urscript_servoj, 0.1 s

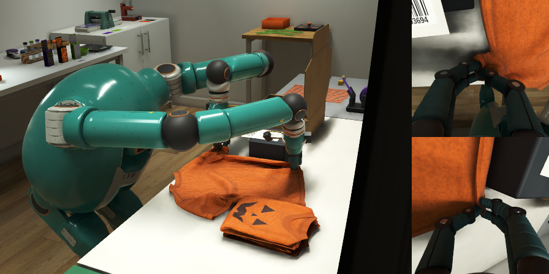R joints 127 25 -77 54 114 -73 -54, 591 151 808, -10 45 -88, -29 84 46, 0, tips 0 -4 141, 12 7 144, -12 7 145. L joints 115 70 -57 139 -74 97 3, 351 141 824, 0 0 -100, -6 -100 0, 0, tips 0 3 141, 12 -7 144, -12 -8 145. Torso joints 277. Base. Camera 996 -1056 1408, -46 80 -38, 87 49 -3
servoj([2.2253, 0.4372, -1.3394, 0.9417, 1.9898, -1.2723, -0.9451]) # right
rq_move(255) # right
set_thumb([0.000, -0.004, 0.141]) # right
set_index([0.012, 0.007, 0.144]) # right
set_middle([-0.012, 0.007, 0.145]) # right
servoj([2.0140, 1.2300, -0.9984, 2.4227, -1.2880, 1.6879, 0.0610]) # left
rq_move(255) # left
set_thumb([0.000, 0.003, 0.141]) # left
set_index([0.012, -0.007, 0.144]) # left
set_middle([-0.012, -0.008, 0.145]) # left
set_torso([0.277])
set_base([0.000, 0.000, 0.0000])

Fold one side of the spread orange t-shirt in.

servoj([2.2274, 0.4389, -1.3373, 0.9391, 1.9909, -1.2772, -0.9471]) # right
set_thumb([0.000, 0.016, 0.129]) # right
set_index([0.012, -0.011, 0.135]) # right
set_middle([-0.012, -0.011, 0.135]) # right
servoj([2.0471, 1.2071, -0.9945, 2.3944, -1.2615, 1.7033, 0.1201]) # left
set_thumb([0.000, -0.017, 0.129]) # left
set_index([0.012, 0.011, 0.135]) # left
set_middle([-0.012, 0.012, 0.135]) # left
